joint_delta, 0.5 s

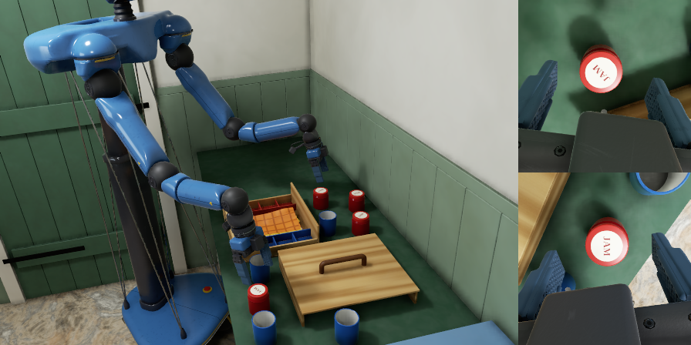R joints 15 37 62 1 -84 -3, 681 -378 154, 25 -5 -97, -22 -98 0, 90. L joints 5 29 75 -1 -90 3, 662 266 156, 25 4 -97, 13 -99 0, 90. Torso joints 762. Base. Camera 1177 -1254 955, -42 80 -44, 90 43 -8

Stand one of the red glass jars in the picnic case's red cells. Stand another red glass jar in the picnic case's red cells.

R500499515500486500500 L500500513500487500500 T466 B500500500
